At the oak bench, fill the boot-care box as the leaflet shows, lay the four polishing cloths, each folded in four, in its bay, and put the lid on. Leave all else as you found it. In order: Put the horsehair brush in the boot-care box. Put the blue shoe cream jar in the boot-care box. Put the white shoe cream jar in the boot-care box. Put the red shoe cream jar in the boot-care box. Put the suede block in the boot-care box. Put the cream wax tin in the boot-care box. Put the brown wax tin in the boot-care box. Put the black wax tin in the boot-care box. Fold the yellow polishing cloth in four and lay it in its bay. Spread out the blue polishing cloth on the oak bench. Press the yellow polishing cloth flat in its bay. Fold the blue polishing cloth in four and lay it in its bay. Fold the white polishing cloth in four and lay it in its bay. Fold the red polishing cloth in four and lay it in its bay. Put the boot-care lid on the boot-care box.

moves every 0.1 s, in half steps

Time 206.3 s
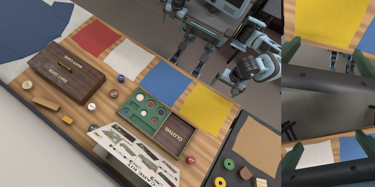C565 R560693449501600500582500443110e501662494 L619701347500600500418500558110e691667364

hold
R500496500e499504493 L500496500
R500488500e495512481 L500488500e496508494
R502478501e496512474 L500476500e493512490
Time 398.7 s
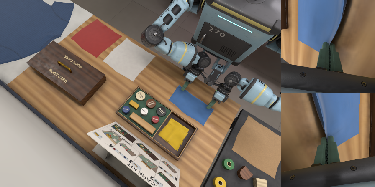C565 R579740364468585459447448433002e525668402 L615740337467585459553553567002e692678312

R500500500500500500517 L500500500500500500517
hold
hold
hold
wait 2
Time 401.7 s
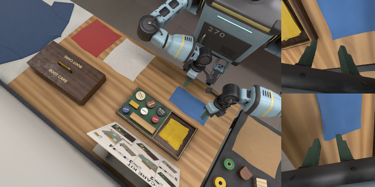C565 R581726367484597480440474424033e519659405 L601722315487598483595517526045e682658306

L467494451497534492500
L467500451495536491500
L468504453494536493500e471490502
L470510454496536494500e472492503
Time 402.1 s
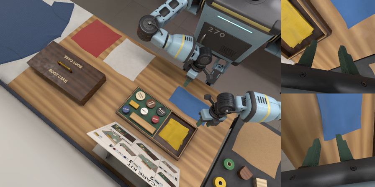C565 R581726367484597480440474424033e519659405 L593721305489598483599511499045e676656306

L469514456496536494500
L471518457496536494500
L469516456495536496500
L470514454495536496500
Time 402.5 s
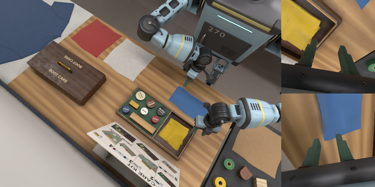C565 R581726367484597480440474424033e519659405 L587724296488598484597507476045e669656308

L469514456496536494500
L469516456496536494500
L470516459495534496500
L478512466495528496500
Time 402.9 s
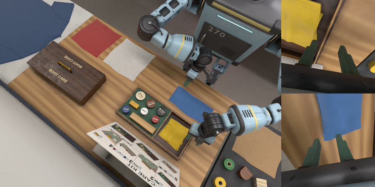C565 R581726367484597480440474424033e519659405 L579728285488598484585502447045e660659310

L484508476497520497500
L490504487498510499500
hold
hold
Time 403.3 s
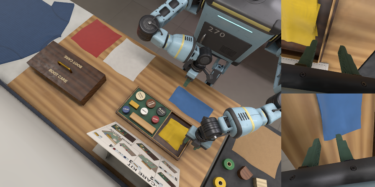C565 R581726367484597480440474424033e519659405 L577729282488598484580500440045e656660311

L500500500500500500500
hold
L500500500
hold
L499508497
L496516494
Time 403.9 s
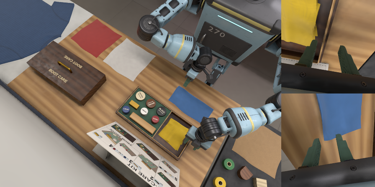C565 R581726367484597480440474424033e519659405 L577731281488598484580500440045e656660312

L492524492
L491530490
L492534492
L496532494
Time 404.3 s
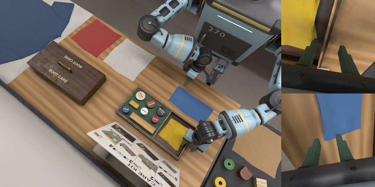C565 R581726367484597480440474424033e519659405 L575737279488598484580500440045e653664314

L499528497
L498520499
hold
hold
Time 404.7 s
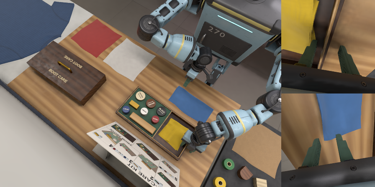C565 R581726367484597480440474424033e519659405 L575741279488598484580500440045e651666315

hold
hold
L500502500
L500504500
L500504500
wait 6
L501504498
L500504496
L496504494
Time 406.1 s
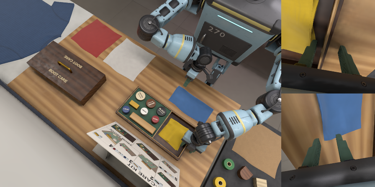C565 R581726367484597480440474424033e519659406 L574741279487598484580500440045e651666315

L495504491
L495502491
L495502491
L495502491
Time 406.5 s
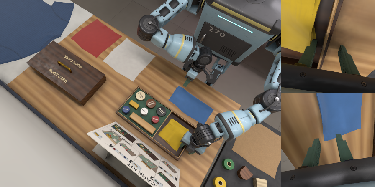C565 R581726367484597480440474424033e519659405 L573741277488598484580500440045e649667316

L496502494
L498500495
hold
hold
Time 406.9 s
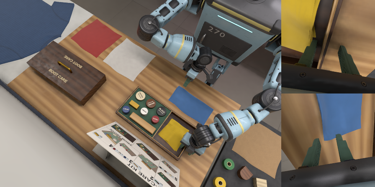C565 R581726367484597480440474424033e519659405 L573741276488598484580500440045e647667317

hold
hold
L497502497
L496504494
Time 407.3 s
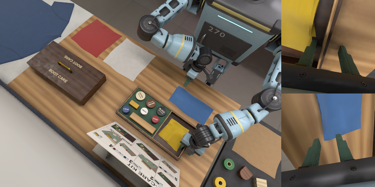C565 R581726367484597480440474424033e519659405 L572741276488598484580500440045e647667317

L495504491
L495504491
L495504491
L497504492
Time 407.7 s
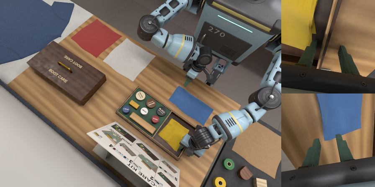C565 R581726367484597480440474424033e519659405 L572741274488598484580500440045e644667319

hold
hold
hold
L500492500
L502480501
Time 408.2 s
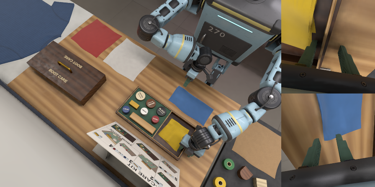C565 R581726367484597480440475424033e519659405 L572741274488598484580500440045e644667319

L502468501
L503462503
L503460503
L503460503
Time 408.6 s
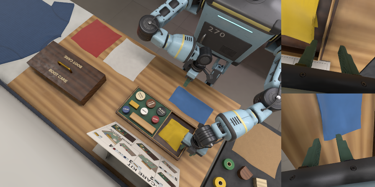C565 R581726367484597480440474424033e519659405 L572733275488598483580500440045e647663316

L501468503
L501478503
L500488500
hold
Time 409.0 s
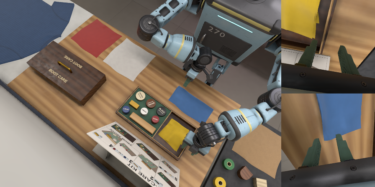C565 R581726367484597480440474424033e519659405 L572727275488598483580500440045e649661315

L500502500
hold
hold
hold
L503508503503500499500
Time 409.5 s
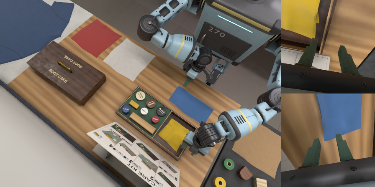C565 R581726367484597480440474424033e519659405 L572728275488598483580500440045e649661315

L504516506505500498500
L505522509507502494500
L506526511508502492500
L506528511507500494500
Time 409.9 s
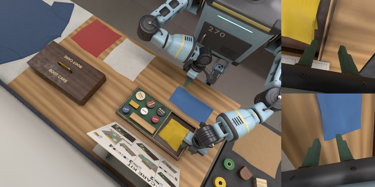C565 R581726367484597480440474424033e519659405 L573732277491599488579500439045e647663316

L507530510507500494500
L506530507
L501528503
L502524501
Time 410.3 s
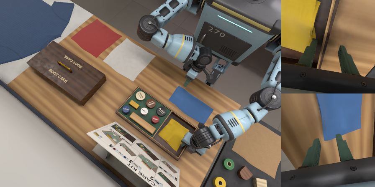C565 R581726367484597480440474424033e519659405 L575738278494599491579500439045e644666319

L500516500
L500508500
hold
L500500500
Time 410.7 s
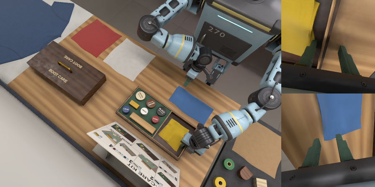C565 R581726367484597480440474424033e519659405 L575741278494599491579500439045e644668319

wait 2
L500502500
L500504500
L500506500
hold
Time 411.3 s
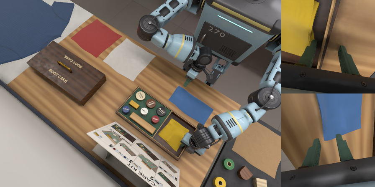C565 R581726367484597480440474424033e519659405 L575741278494599491579500439045e644668319

L500506500
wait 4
L499504497
L497504497
L496504494
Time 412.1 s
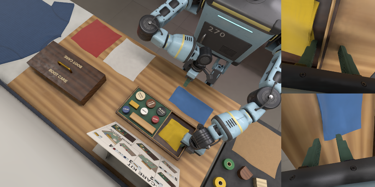C565 R581726367484597480440474424033e519659406 L574741278493599492579500439045e643668320

L493504490497498501500
L494504489
L495504491
hold
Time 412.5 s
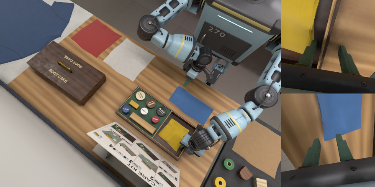C565 R581726367484597480440474424033e519659405 L573741276493599491579500439045e640668321

L500504496
hold
hold
hold
L500504496
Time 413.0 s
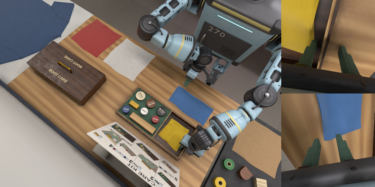C565 R581726367484597480440474424033e519659405 L573741276493599491579500439045e640668322

L498504495
L497504492497500501500
L496504489495500502500
L494504489495498502500
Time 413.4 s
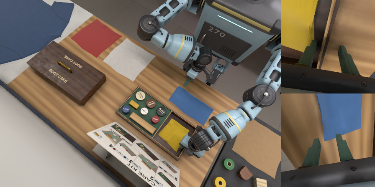C565 R581726367484597480440474424033e519659405 L572741275492599490579500439045e639668322

L494504489
L495504487497500503500
L495504487495500502500
L496502489
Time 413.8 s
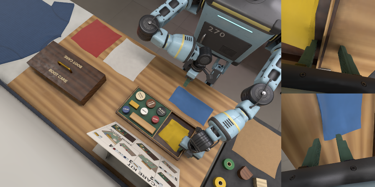C565 R581726367484597480440474424033e519659405 L571741273490599488579500439045e637668324

L495504491497500501500
L497504492497500501500
hold
hold
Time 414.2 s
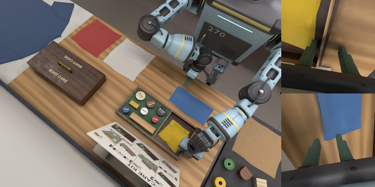C565 R581726367484597480440474424033e519659405 L570741272489598486579500439045e635668325

L503490499
L504476502
L507462505
R500500500 L508454512
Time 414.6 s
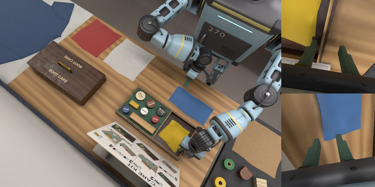C565 R581726367484597480440474424033e519659405 L571736272490598486579500439045e640666321

L511454520501498498500
L516460524504498495503
L515468522
L511478516
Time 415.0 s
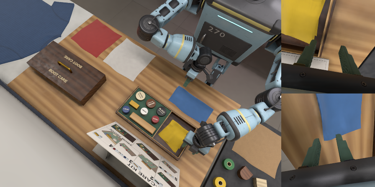C565 R581726367484597480440474424033e519659406 L574727277492599487580499440048e648661315

L505490509503502499500
hold
L499500502
hold
